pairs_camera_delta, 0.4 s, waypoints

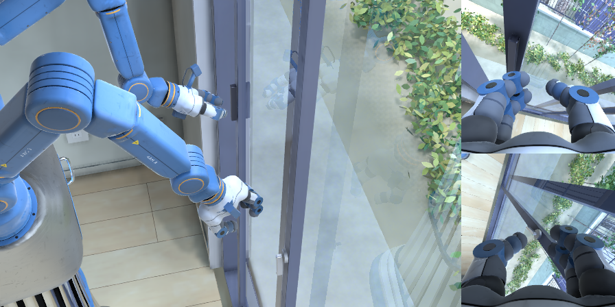R 17 125 1505, 44 44 79, 68 -73 3, 29, tips 0 -27 115, 15 25 117, -15 25 117. L -37 -108 1804, 83 22 50, 40 38 -83, 20, tips 0 22 115, 15 -20 117, -15 -20 117. Camera 2367, -1 -66 -75

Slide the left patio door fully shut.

R: position x=+4 y=+5 z=+44 rotation rx=+15.3 ry=+17.8 rz=+12.9 grip=+1 thumb thumb_x=+0 thumb_y=+0 thumb_z=+0 index index_x=+0 index_y=+0 index_z=+0 middle middle_x=+0 middle_y=+0 middle_z=+0 | L: position x=+7 y=+22 z=+14 rotation rx=+23.3 ry=-2.9 rz=-14.5 grip=+1 thumb thumb_x=+0 thumb_y=+1 thumb_z=+0 index index_x=+0 index_y=+0 index_z=+0 middle middle_x=+0 middle_y=+0 middle_z=+0
